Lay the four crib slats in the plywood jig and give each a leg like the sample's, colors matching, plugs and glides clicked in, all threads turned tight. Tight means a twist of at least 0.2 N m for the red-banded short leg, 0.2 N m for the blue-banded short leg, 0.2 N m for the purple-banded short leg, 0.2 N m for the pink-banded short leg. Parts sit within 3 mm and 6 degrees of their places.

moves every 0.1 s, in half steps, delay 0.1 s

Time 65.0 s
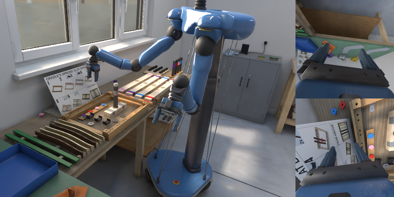C524 R403648656492598517583516447058e485614659 L525635477469581451584500446094e577643556

B539538500
B538538500
B538538500
B537537500
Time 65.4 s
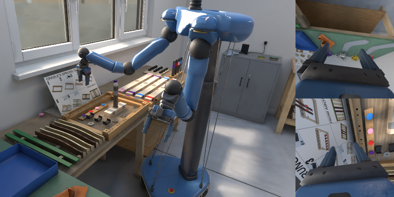C524 R392648634492598517583516447058e474614637 L514635455469581451584500446094e565643535

B537537500
B536536500
B535535500
B534534500
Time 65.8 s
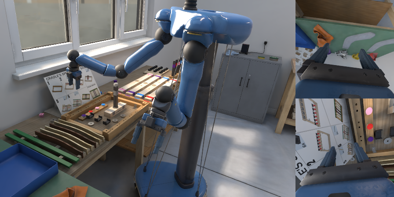C524 R381647614492598517583516447058e462614617 L503635435469581451584500446094e554643514

B533533500
B532532500
B530531500
B529530500
